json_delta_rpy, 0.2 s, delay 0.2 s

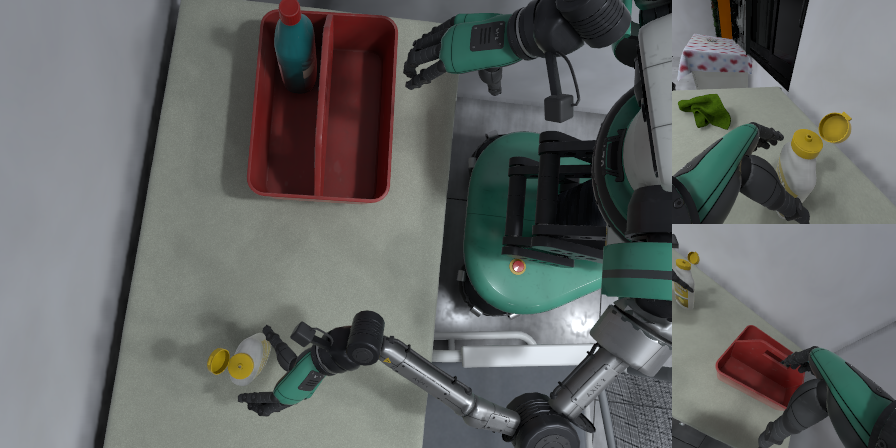R 457 -21 360, 0 0 -100, 100 0 0, 96, tips 15 -12 123, 21 106 124, 4 106 125, -13 107 122, -28 104 102. L 701 419 145, 71 -13 -69, -18 -98 0, 96, tips 15 12 123, 21 -105 124, 4 -106 125, -13 -106 122, -28 -104 102. Camera 583 295 1098, 2 -13 -99, -99 -12 0

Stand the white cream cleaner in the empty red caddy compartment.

{"left": {"position": {"x": 1.5, "y": -0.8, "z": -0.4}, "grip": 0.89, "thumb": {"thumb_x": 0.2, "thumb_y": -5.5, "thumb_z": -0.1}, "index": {"index_x": -0.1, "index_y": 4.7, "index_z": 0.1}, "middle": {"middle_x": 0.0, "middle_y": 4.3, "middle_z": 0.0}, "ring": {"ring_x": 0.1, "ring_y": 4.6, "ring_z": 0.0}, "little": {"little_x": -0.1, "little_y": 2.4, "little_z": 1.4}}}
